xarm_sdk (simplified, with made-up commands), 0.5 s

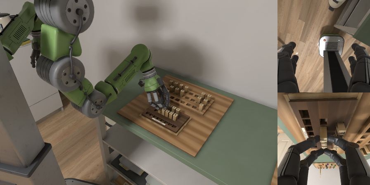R 315 -443 73, -20 -44 -87, 91 -42 0, 12, tips 19 -14 146, 18 14 146, -18 6 146, -18 -6 146. L 359 148 192, 0 0 -100, 0 -100 0, 126, tips 18 74 147, 18 -74 147, -18 -74 147, -18 74 147. Base. Camera -405 -518 665, 79 21 -58, 24 -97 -2
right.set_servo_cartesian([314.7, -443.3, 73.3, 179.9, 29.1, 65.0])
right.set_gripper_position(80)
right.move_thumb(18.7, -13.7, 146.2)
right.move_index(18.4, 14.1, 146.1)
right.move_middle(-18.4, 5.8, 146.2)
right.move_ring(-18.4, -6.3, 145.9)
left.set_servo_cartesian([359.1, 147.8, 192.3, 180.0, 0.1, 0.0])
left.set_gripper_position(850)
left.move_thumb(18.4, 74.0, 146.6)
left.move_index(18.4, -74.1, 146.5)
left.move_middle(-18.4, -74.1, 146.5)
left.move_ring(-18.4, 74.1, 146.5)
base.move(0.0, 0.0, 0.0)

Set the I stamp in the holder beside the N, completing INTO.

right.set_servo_cartesian([313.8, -443.2, 63.3, 176.8, 29.0, 63.5])
right.set_gripper_position(0)
right.move_thumb(18.7, -8.1, 144.2)
right.move_index(18.4, 6.6, 143.5)
right.move_middle(-18.4, -1.1, 143.3)
right.move_ring(-18.4, 0.7, 143.0)
left.set_servo_cartesian([358.9, 147.9, 192.3, 179.9, 0.0, 0.0])
base.move(0.1, 0.0, 0.0)
